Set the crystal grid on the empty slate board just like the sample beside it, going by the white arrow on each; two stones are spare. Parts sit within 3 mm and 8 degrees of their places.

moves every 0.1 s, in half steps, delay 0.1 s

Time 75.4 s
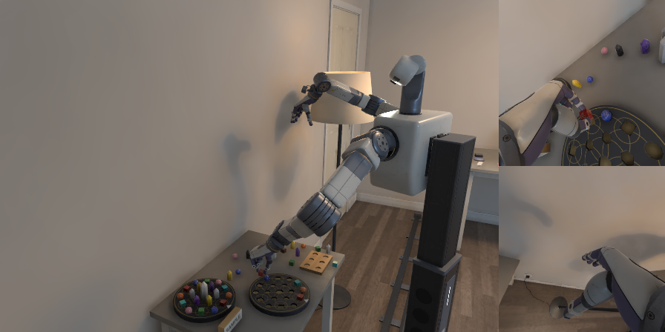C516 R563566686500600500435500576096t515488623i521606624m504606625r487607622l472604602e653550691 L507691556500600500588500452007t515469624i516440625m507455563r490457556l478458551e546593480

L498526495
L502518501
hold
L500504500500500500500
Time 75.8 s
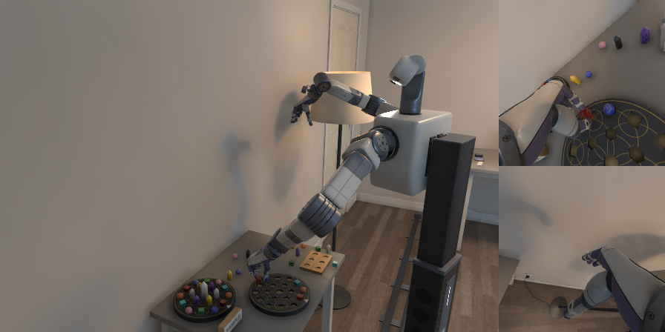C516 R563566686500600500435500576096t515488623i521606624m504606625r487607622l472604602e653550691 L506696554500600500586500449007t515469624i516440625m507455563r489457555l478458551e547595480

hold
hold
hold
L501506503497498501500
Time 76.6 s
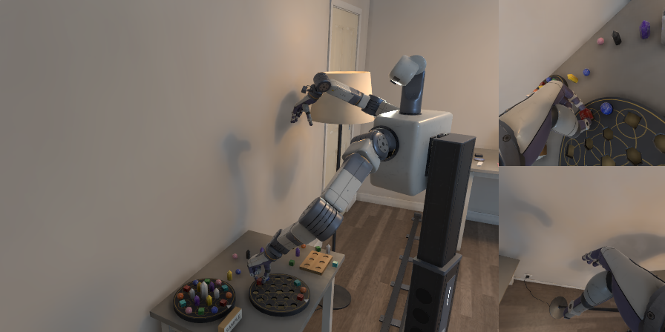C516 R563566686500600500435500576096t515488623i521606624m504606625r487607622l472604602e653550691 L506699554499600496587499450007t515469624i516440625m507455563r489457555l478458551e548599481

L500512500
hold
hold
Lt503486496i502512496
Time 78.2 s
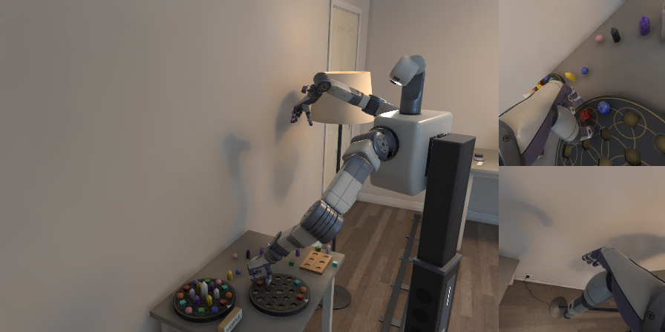C516 R563566686500600500435500576096t515488623i521606624m504606625r487607622l472604602e653550691 L506701554499600496587499450031t515485624i515421625m506457572r490459561l478461556e549601482

Lr500500504l500500502
Lm500500501r500500502l500500502
L497492501
L493480506
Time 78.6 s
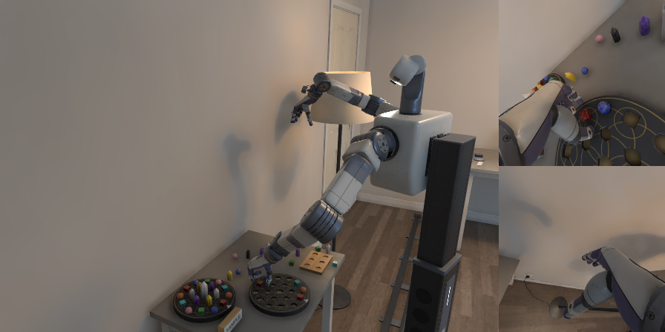C516 R563566686500600500435500576096t515488623i521606624m504606625r487607622l472604602e653550691 L506701554499600496587499450031t515485624i515421625m506457574r490460566l478461559e549601482

L480468520500498500500
L463460540502494501500
L444462563503490499500
L428474580503490499500e470534554
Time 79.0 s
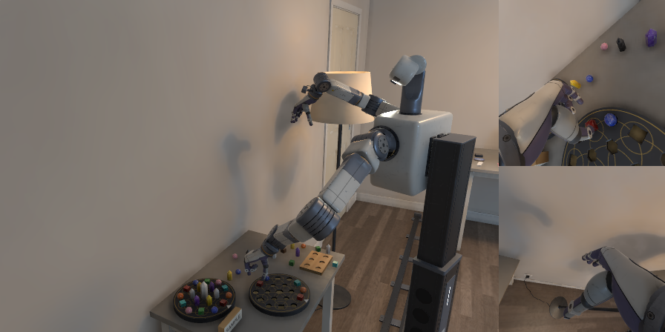C516 R563566686500600500435500576096t515488623i521606624m504606625r487607622l472604602e653550691 L501695560499600497588499452031t515485624i515421625m506457574r490460566l479461560e546599483

L422492584503490499500
L425508581504490500500
L442520564504492500500
L462526542
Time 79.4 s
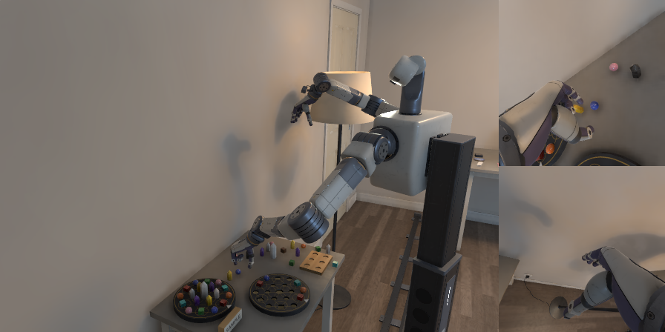C516 R563566686500600500435500576096t515488623i521606624m504606625r487607622l472604602e653550691 L487694575500600499591499458031t515485624i515421625m506457574r490460566l479461560e541608495

L480524520502498501500
L493518506
hold
hold
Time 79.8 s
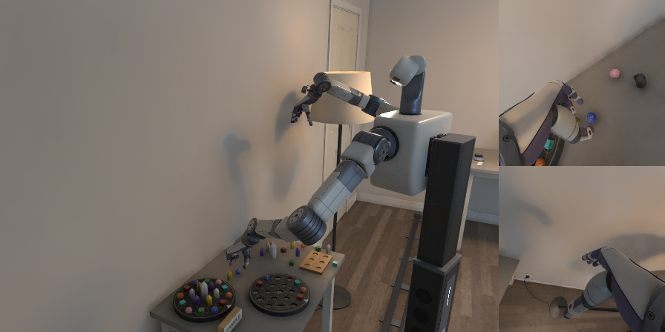C516 R563566686500600500435500576096t515488623i521606624m504606625r487607622l472604602e653550691 L483698579500600500592500460031t515485624i515421625m506457574r490460566l479461560e541614502

L500500500
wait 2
L502514501t500488500i499511500
L502526501
L502532501t500489500i500512500
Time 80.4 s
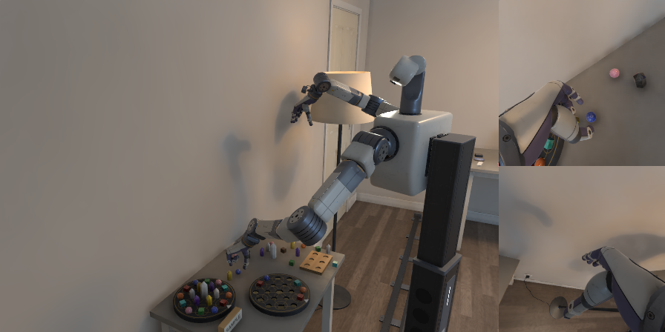C516 R563566686500600500435500576096t515488623i521606624m504606625r487607622l472604602e653550691 L483698579500600500592500460028t515483624i515423625m506457574r490460566l479461560e542615503

L500524500t501500500i500502500
L502516501t501495499i501506499m500500499r500500499l500500499
L501508498t500497500i500504500m500500501r500501500l501500500
L500504500r500500501
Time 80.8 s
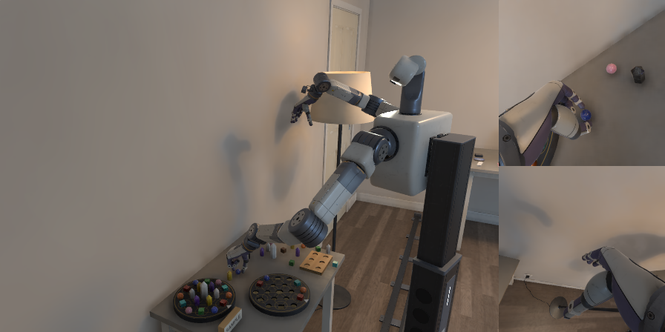C516 R563566686500600500435500576096t515488623i521606624m504606625r487607622l472604602e653550691 L484703579500600500592500460015t515474624i515433625m506457574r490460566l478461560e543618505

Lt500501500i500499500r500500501
Lt500496499i500504499m500499499r500499499l500500499
Lt501490497i502509497m500500497r500500497l500500497
Lt501486496i502513496
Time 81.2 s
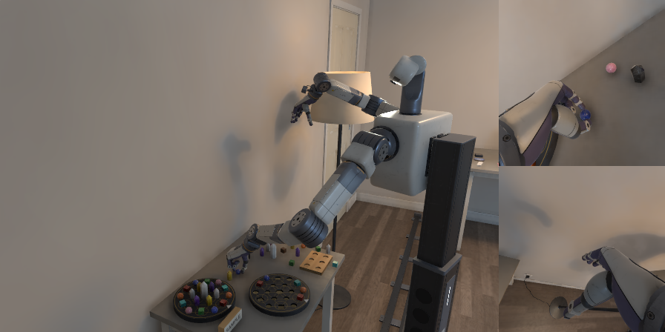C516 R563566686500600500435500576096t515488623i521606624m504606625r487607622l472604602e653550691 L484704579500600500592500460011t515472624i515435625m506457574r490460566l479461560e543618505

Lm500500497r500500497l501500497e507506503
L502500501t501488497m500500497r500500497e524524504
Lm500500497r500500497l501500498e541540507
Lm500500497r500500497l500500498e550550511
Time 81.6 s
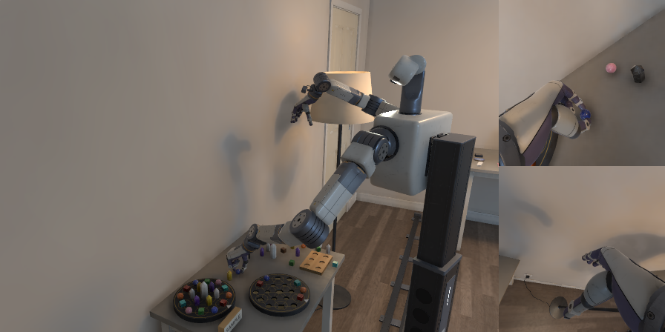C516 R563566686500600500435500576096t515488623i521606624m504606625r487607622l472604602e653549691 L484704579500600500592500460008t515470623i516437625m506456570r490460562l479461556e545620505

Lm500500497r500500497l500500498e554550517
Le556550522
Lm500500497r500499497l500499498e557550529
Le556548536
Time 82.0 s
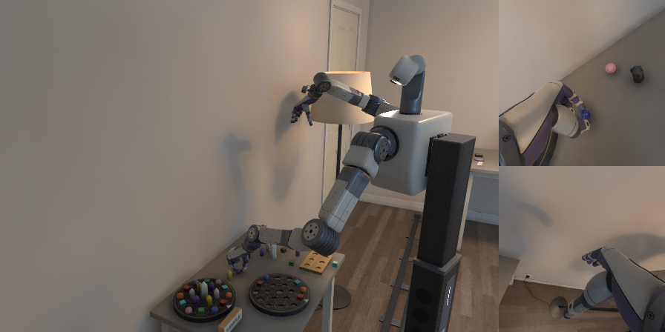C516 R563566686500600500435500576096t515488623i521606624m504606625r487607622l472604602e653549691 L484704579500600501592500460008t515470624i516437625m506456567r491460559l479461554e555629508

Le556546542
L502502501i501512497m500499498r499499499l500499499e555542548
Le554540556
Le552536562
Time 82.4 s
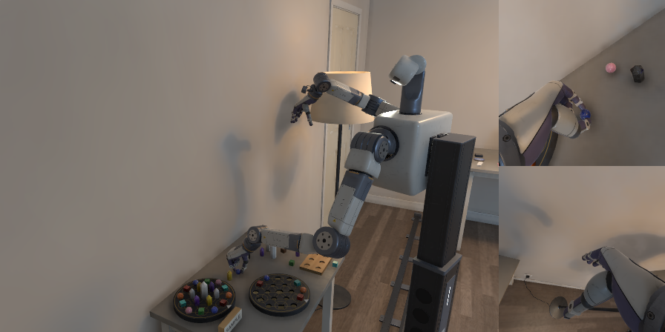C516 R563566686500600500435500576096t515488623i521606624m504606625r487607622l472604602e653550691 L484704579500600501592500460008t515469624i516437625m507456564r490459557l479459552e566638515

Lm500499499r500498499l500499499e547532566
Le545528572
L501500503t501490498i502510497e541522577
Lt501491498e537516580
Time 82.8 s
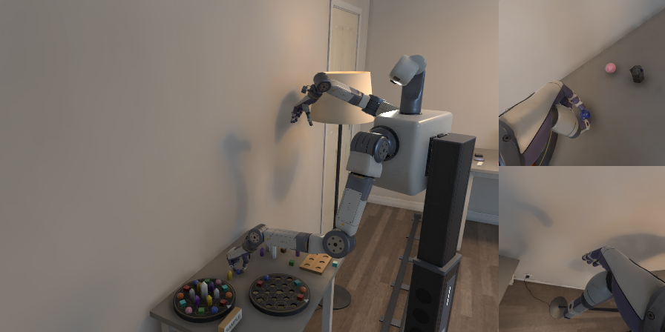C516 R563566686500600500435500576096t515488623i521606624m504606625r487607622l472604602e653550691 L484704579500600500592500460008t515469624i515437625m507455563r490457556l478458551e576644527

L502494501i502509497e524510554
L503484497498502499500t501492498
L512466483498508499500i501508498
L528450466500518500500t501491498i501509498
